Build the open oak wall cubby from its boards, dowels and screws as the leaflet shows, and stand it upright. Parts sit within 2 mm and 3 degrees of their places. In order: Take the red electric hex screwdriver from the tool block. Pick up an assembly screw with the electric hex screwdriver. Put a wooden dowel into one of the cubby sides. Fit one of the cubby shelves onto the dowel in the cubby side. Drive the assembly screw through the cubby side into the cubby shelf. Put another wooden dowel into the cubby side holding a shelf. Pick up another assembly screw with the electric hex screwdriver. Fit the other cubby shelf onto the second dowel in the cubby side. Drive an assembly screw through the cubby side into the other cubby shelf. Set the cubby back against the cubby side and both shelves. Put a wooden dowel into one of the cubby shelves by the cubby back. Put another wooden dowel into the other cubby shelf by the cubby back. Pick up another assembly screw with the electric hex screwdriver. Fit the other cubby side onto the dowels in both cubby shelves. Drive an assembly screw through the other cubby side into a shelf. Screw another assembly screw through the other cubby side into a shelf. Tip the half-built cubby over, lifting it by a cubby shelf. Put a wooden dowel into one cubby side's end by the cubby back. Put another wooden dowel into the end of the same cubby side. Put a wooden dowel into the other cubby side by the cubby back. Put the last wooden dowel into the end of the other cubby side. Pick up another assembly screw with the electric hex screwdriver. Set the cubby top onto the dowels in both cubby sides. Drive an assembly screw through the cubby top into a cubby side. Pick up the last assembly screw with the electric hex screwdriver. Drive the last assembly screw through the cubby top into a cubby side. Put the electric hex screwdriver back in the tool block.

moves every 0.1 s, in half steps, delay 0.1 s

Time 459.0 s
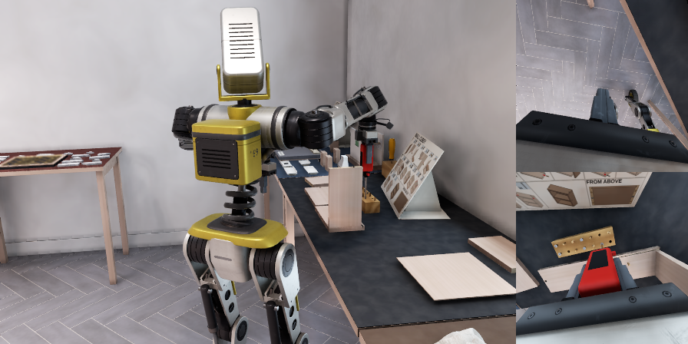C515 R598613689500600500511500401042e584546620 L495646705500600500573500432000e426583686

hold
hold
hold
R500498500
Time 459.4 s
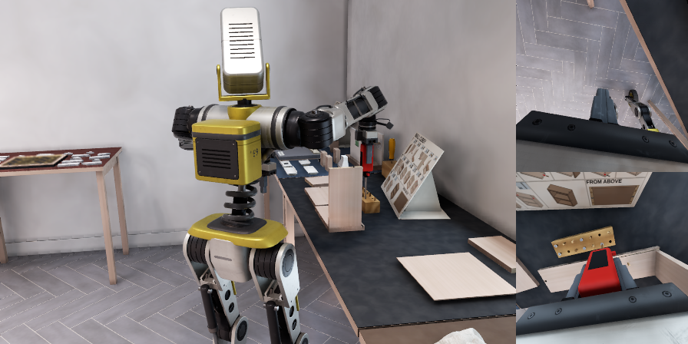C515 R598613689500600500511500401042e584546620 L495646705500600500573500432000e426583686

R500488500
R500474500
R500452500
R500438500
